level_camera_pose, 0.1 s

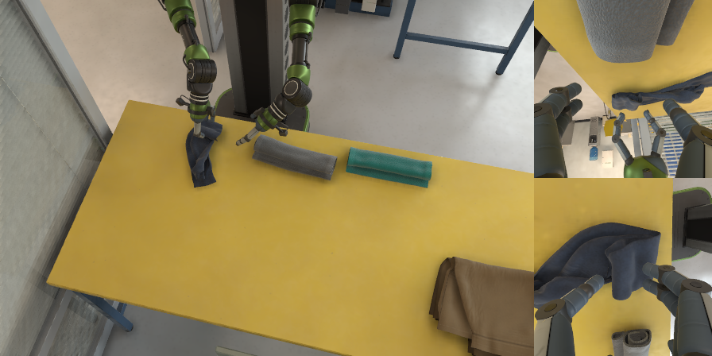R -261 1464 993, 2 100 6, 32 -6 94, 50, tips 0 -34 145, 12 33 146, -12 33 146. L -111 1452 968, -60 78 18, -43 -13 -89, 106, tips 0 62 145, 12 -61 147, -12 -61 147. Base. Camera 2328, -3 88 47, 100 3 0
R435866498502600506532494594050t500500500i500500500m500500500 L472863492440578518457487411106t500500500i500500500m500500500 B500500500

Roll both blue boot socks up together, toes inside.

R435869497503600507536492593045t500501500i500499500m500499500 Lt500501500
